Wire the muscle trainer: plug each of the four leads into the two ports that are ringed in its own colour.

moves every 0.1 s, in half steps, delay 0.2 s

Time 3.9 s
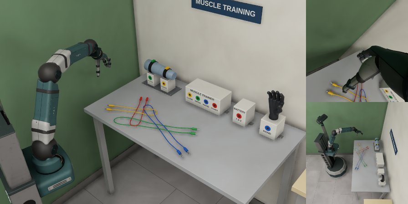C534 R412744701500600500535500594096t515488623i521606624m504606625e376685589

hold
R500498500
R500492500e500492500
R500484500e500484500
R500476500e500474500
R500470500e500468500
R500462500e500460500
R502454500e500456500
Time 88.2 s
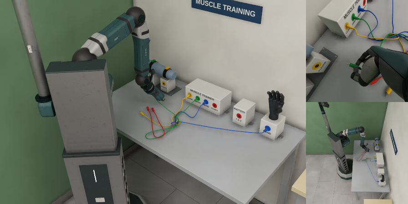C534 R486789698489563577570560460001t518535606i518557608m506545562e465651666

R431498577502504518500
R431498577500504518500
R433498578499504516500t500504498i501495497
R441500580499506514500
R453504583499506512500
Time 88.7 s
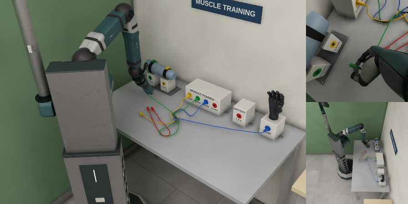C534 R469788718482560578558570459001t518535606i518557608m506545562e450650676

R481510578497504508500
R510516569496502504500
R527516554
R528514538
R516508519
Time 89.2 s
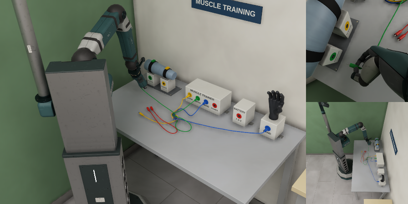C534 R464790738480560577551574455001t517535606i519556608m506545562e445656681

R507502505
hold
hold
hold
R502500502504504500500
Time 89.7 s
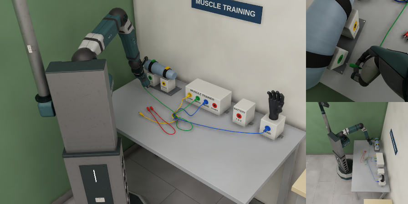C534 R467792741481560577551574455001t517535606i519556608m506545562e446659681

R507500505506508501500
R509500507508512501500
R509500509508512503500
R509500509506512503500
R509500511506510501500
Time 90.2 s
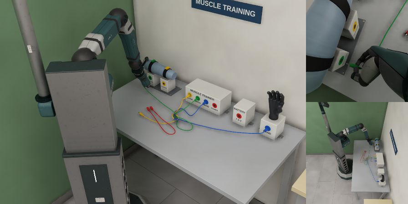C534 R468792742485556581547576456001t517535606i519556608m506545562e446660681

R509500511
R509500511
R511500509
R509500507
R505500506
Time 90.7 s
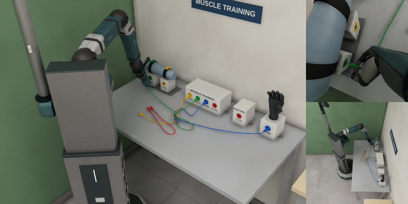C534 R471792745489553584544578456001t517535606i519556608m506545562e446661681

hold
Rt501505498i501494497
Rt501506498i501493497
Rt502509496i502491495m500500501
R505498506t503515492i503485491
R507498509t504522486i505480485
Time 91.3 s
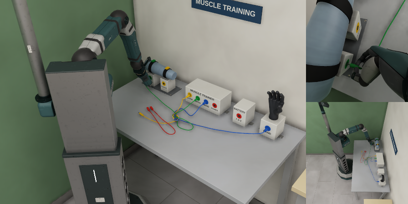C534 R471792746489554584544578456001t517535606i519556608m506545562e447662681

R509498513i504479485
R509498513
R509498515
R512498519i505478484
R514496521
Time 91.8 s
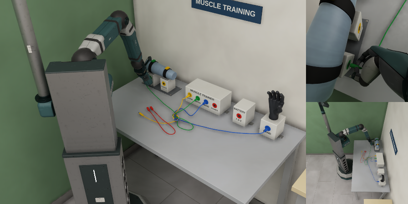C534 R473792747489554583544578455000t515536605i519557608m506545563e447663681

R514496521
R512496521
hold
hold
hold
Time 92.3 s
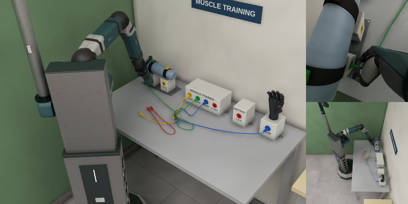C534 R474792749489554583544578455000t514536605i518556608m506545563e447663681

R503496510
R501496506
R496498502500498500500
R494498499
R494498497
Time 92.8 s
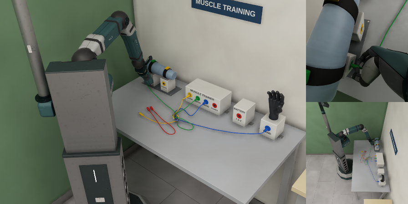C534 R474792748489554583544578455000t515536605i518556608m506545563e447663681

R496498498
R496498498
hold
hold
hold
